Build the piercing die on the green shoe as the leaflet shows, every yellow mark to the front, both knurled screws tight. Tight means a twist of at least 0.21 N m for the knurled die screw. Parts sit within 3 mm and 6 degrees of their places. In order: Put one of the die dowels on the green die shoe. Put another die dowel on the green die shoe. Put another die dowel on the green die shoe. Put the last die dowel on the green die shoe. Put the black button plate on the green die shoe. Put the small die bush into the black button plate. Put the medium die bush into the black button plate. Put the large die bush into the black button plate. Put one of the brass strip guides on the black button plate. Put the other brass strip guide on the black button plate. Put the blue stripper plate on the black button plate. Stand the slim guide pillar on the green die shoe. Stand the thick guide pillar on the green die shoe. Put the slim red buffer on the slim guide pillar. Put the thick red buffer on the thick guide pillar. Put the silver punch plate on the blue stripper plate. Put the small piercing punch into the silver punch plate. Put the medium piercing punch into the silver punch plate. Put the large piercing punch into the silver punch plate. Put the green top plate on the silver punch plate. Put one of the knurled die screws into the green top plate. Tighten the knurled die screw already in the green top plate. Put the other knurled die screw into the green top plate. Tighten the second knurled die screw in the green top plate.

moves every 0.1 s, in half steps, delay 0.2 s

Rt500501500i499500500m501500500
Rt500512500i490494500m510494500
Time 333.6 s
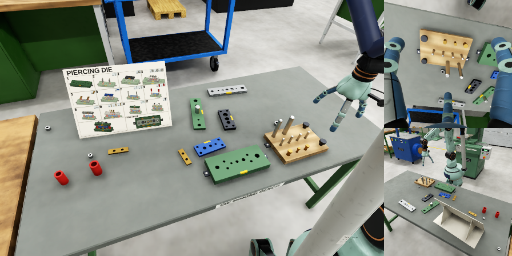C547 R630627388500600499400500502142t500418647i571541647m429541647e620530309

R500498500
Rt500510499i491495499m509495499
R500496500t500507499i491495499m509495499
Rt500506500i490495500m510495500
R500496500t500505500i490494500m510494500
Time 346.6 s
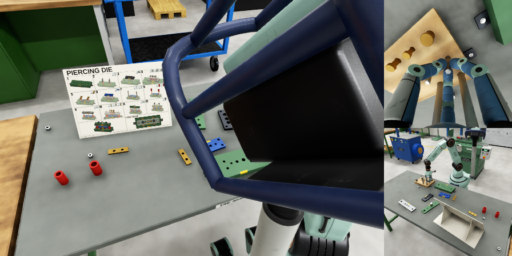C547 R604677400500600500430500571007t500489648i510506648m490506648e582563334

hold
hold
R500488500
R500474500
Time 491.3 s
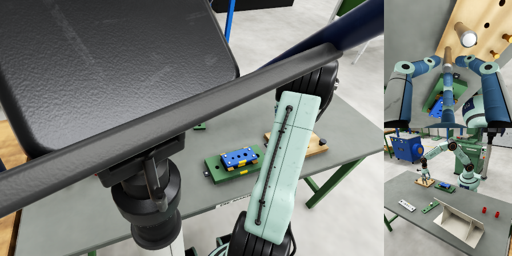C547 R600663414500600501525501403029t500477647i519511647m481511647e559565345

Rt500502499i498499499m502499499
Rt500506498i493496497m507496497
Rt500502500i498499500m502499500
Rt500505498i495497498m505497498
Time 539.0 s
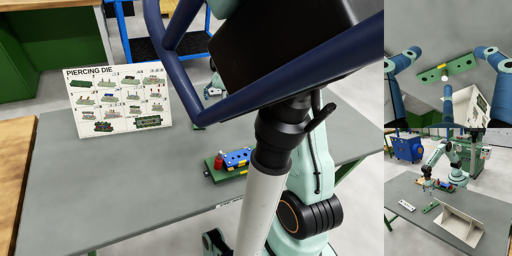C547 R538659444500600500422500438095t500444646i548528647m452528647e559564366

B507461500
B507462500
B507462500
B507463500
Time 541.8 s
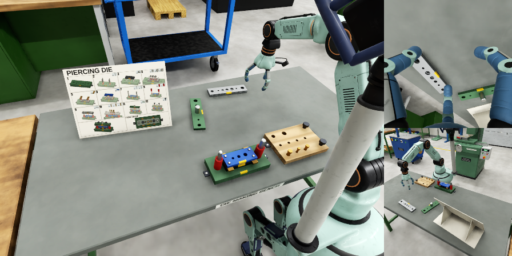C547 R587654477500600500429500430095t500444646i548528647m452528647e613565398

R444530540502446500500
R442532540502446500500
R442532540502446500500
R444532540500446502500
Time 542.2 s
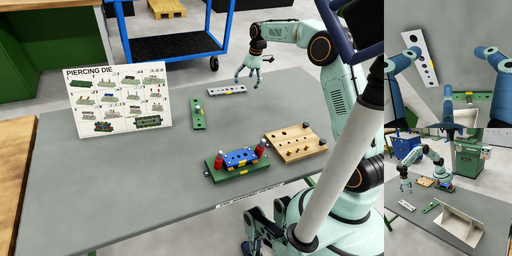C547 R575659485500600500460500408095t500444646i548528647m452528647e607574406

R443530538500446502500
R445532537502448500500
R453540532502456500500
R463550524502466502500
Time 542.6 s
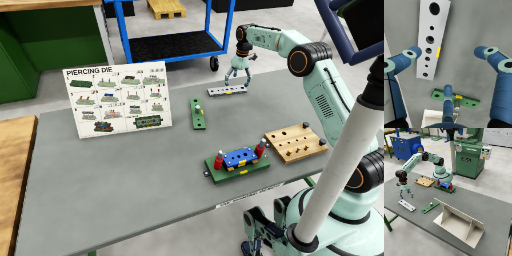C547 R563666494500600499501499400095t500444646i548528647m452528647e599589415

R480552515502480502500
R493546507500492500500
R498526502500498500500
hold
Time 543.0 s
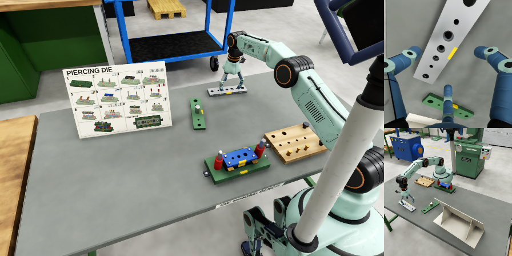C547 R556676498500600500522500402095t500444646i548528647m452528647e594605420

R500500500
hold
R502502502
R507508507
R512516510500502500500
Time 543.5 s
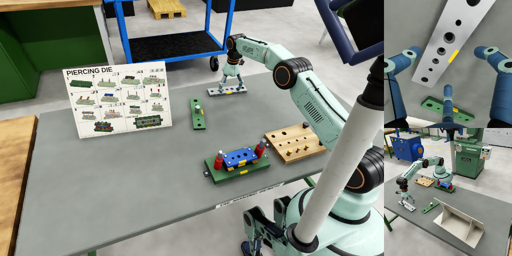C547 R556679498500600500523500403095t500444646i548528647m452528647e593607421

R511528508
R505536505t500501500m501500500
R500536502t500506500i494496500m506496500
R500530500t500503500i498498500m503498500
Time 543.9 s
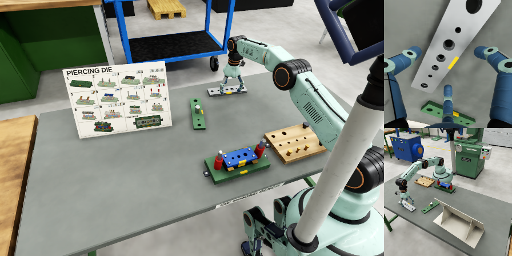C547 R558682500500600500522500402095t500444646i548528647m452528647e594609422

R500516500t500506500i493495500m508495500
Rt500499500i501500500m499500500
Rt500499500m499501500
Rt500505500i496498500m504498500
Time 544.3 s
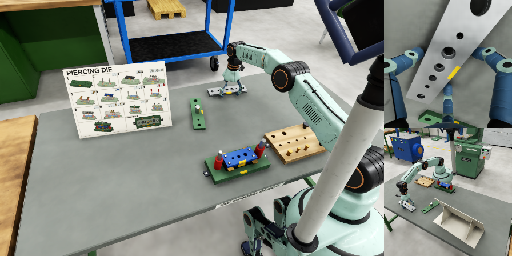C547 R558688500500600500522500402087t500448646i545526647m456525647e594611422

Rt500505500m504498500
Rt500505500
Rt500499500i496498500m504498500
Ri496497500m504497500
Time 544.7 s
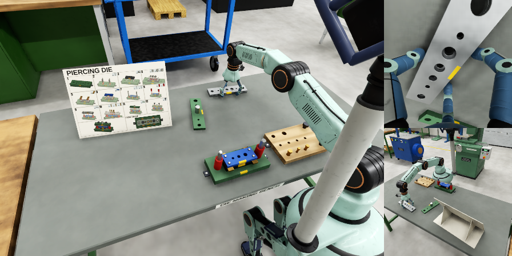C547 R558688500500600500522500402081t500451647i542524647m459524647e594611422

Ri496497500m504497500
Ri496497500m500499500
Ri496497500m499500500
Ri495497500
hold
Ri495497500
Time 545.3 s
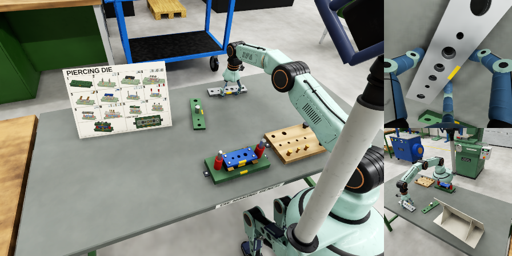C547 R558688500500600500522500402076t500450647i537522647m462522647e594611422

hold
Ri495497500
Ri495496500
hold
Ri495496499
Ri495496499
Rt500501500i498498499m501499500
Rt500508499i492493497m509495498
Rt500514498i485489495m517490496
Rt500518497i481486493m520488494
Rm513489496
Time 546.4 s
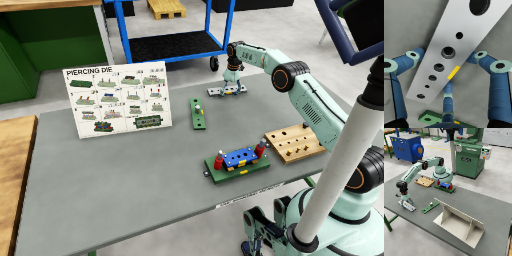C547 R558688500500600500522500402073t500450647i533521647m462522647e594611422

Rt500522496i488485495m509488497
Rt500520497i492485496m505488498
Ri493484496m504487498
Rt500525495i491481494m507484496
Rt500528494i488479492m510482494
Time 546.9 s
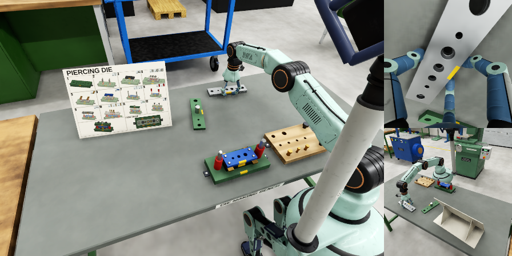C547 R558688500500600500522500402058t500451646i523519645m474519645e594611422

Rt500526495
Ri489479492m509482494
Ri490478492
Ri491478493m508482495
hold
R500498500t500527494i492478493m507483495
R500490500
R500480500i493478493m505482495
R500468498
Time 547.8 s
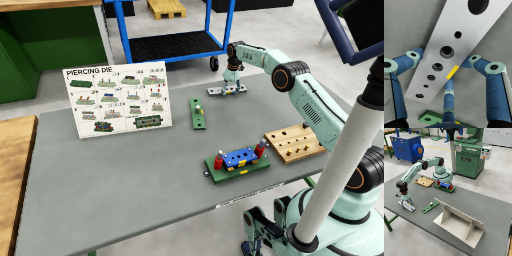C547 R558688500500600500522500402057t500450647i522517645m475517645e594611422

R501458494
R506452485i494479493m504482495
R507454479
R509460468
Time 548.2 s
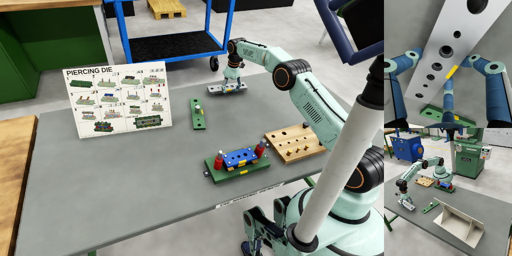C547 R558683500500600500522500402057t500449646i522516645m474516645e594608422

R510466462
R513466455500498500500
R516466447
R518462438500498502500
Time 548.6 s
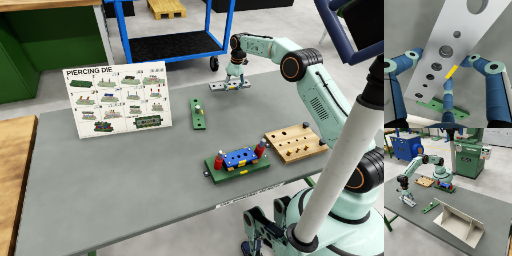C547 R560675493500600500522500402057t500448646i522516645m474516645e596594416

R519458430500496502500
R520454426
R522454423500498498500
R522452422500498498500
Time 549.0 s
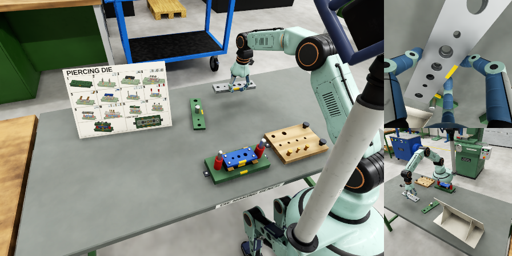C547 R564668480499600500524500403057t500448646i522516645m474516645e601577406

R522452422500498500500
R522452422500498500500
R522454422498496500500i495480494
R520454422
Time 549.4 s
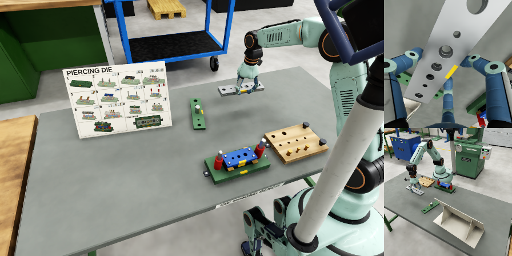C547 R568658463500600501525501403057t500448646i522516645m474516645e607562392

R520454422498498500500
R522452423500498500500
R520454426500498500500
R519456428498496500500
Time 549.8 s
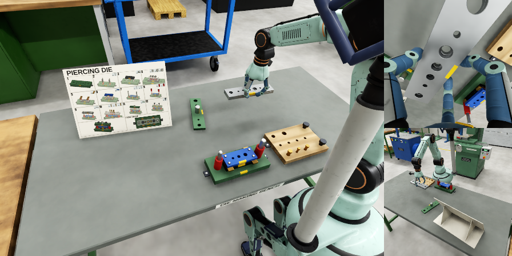C547 R573649446499600500527501404057t500448646i522516645m474516645e614552377

R518460434
R515466445
R513472453500498498500
R510478460
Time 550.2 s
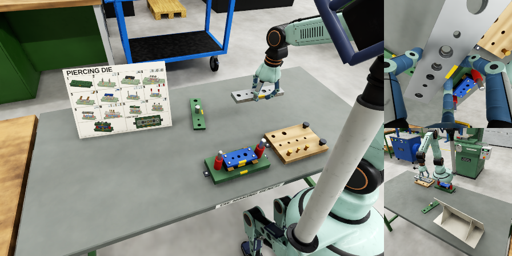C547 R577640430499600500530501404057t500448646i522516645m474516645e622546362

R509486466
R510500472
R506514477
R502520486
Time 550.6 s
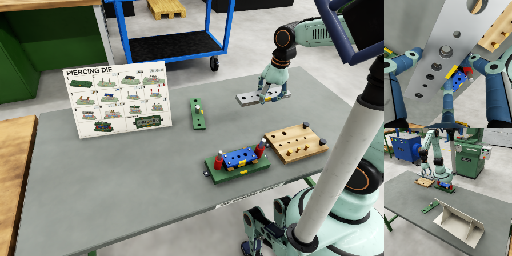C547 R580636421500600500530500405057t500448646i522516645m474516645e627544354

R501518494
hold
R500500500
hold
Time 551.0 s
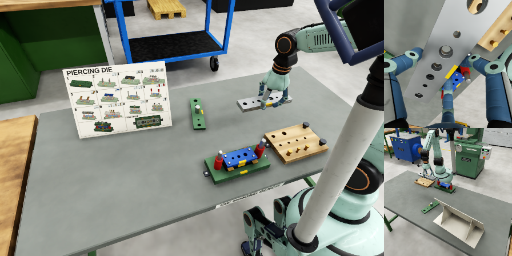C547 R581640417500600500530500405057t500448646i522516645m474516645e628544353

hold
hold
B498503500
Rm503483496 B495509500
B492516500
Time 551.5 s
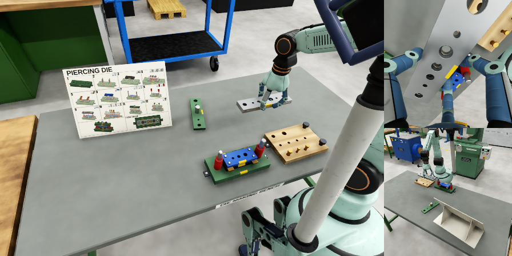C547 R581641417500600500530500405057t500448646i522516645m474516645e628544353

B490522500
B487526500
B485529500
B484532500
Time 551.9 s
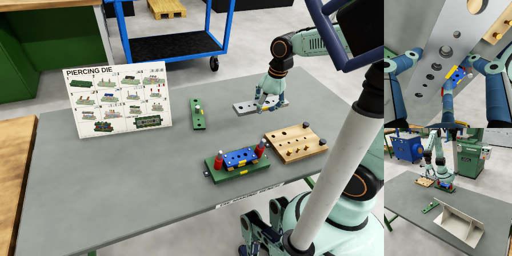C547 R575641411500600500530500405057t500448646i522516645m473516645e623544348

B483534499
B483534499
B483534500
R502496500 B484531500
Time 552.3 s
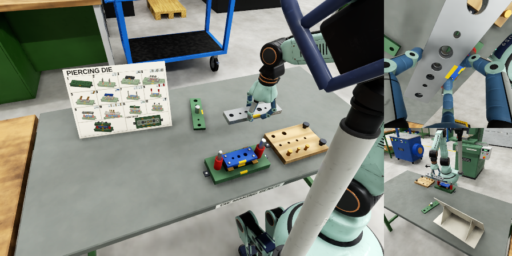C547 R564641400500600500530500405057t500448646i522516645m473516645e612544337

B486528500
B488524500
B490519500
B493513500
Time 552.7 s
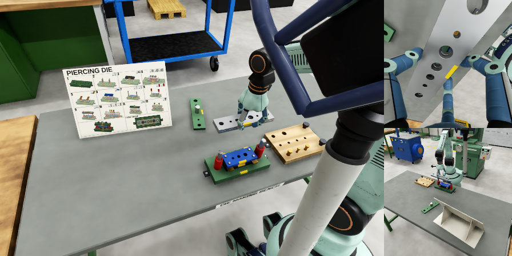C547 R553641389500600500530500405057t500448646i522516645m473516645e602544326

B496507500
R502496502500500502500
hold
hold
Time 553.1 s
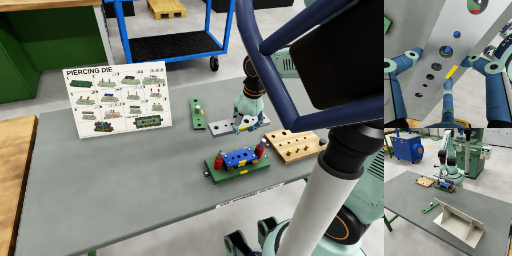C547 R550641385500600500530500405057t500448646i522516645m473516645e597544321

hold
hold
R502488498
R501480496
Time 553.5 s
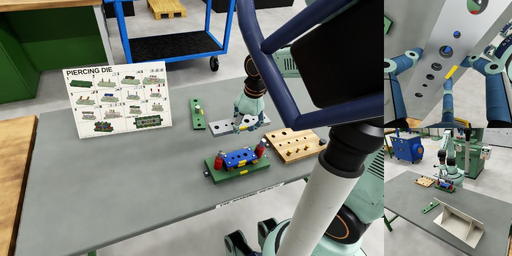C547 R550641385500600500530500405057t500448646i522516645m473516645e597544320

R504478487
R505484479
R506494475500498500500
R508504472
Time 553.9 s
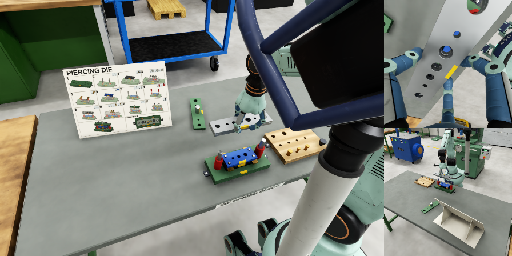C547 R550638383500600500530500405057t500448646i522516645m473516645e598543319

R511512466
R512514460500498500500
R513516455
R511518456500498500500
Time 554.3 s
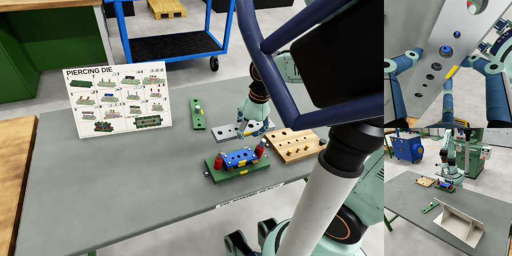C547 R552640376500600500531500405057t500448646i522516645m473516645e602543314

R510518462
R509518470
R507524479500498500500
R504526485
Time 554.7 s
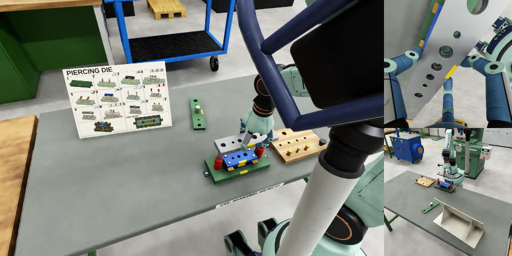C547 R555645367500600500533500405057t500448646i522516645m473516645e606543310

R503524491
R502518498
hold
R500500500
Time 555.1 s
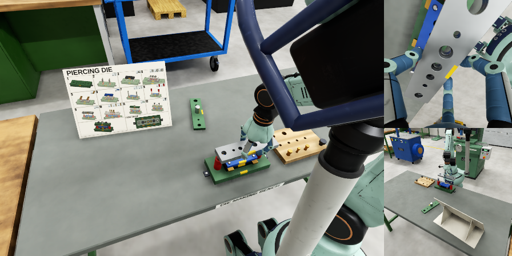C547 R555651365500600500534500406057t500448646i522516645m473516645e607543310

hold
hold
R499498508502500502500
R499500516
R498504527505500503500
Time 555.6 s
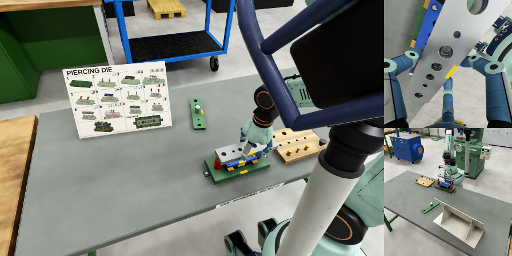C547 R555652365500600500534500406057t500448646i522516645m473516645e606543311

R497506531507500503500
R499506529
R498506523504500501500
R498510512
